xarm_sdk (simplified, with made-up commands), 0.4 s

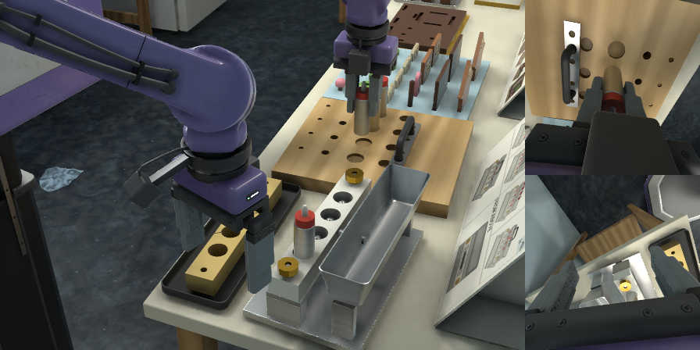R 517 -74 195, 0 0 -100, -99 16 0, 94. L 430 436 118, 0 0 -100, -98 -20 -1, 27. Base. Camera 901 -550 724, -47 68 -57, 83 55 -3
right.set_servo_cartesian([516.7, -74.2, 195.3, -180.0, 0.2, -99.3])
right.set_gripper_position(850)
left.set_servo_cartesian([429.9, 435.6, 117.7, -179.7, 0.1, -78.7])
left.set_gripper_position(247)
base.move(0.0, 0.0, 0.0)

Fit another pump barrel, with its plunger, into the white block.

right.set_servo_cartesian([517.1, -74.8, 195.0, -180.0, 0.2, -99.3])
left.set_servo_cartesian([458.8, 334.5, 155.9, -179.9, 0.3, -80.5])
left.set_gripper_position(158)
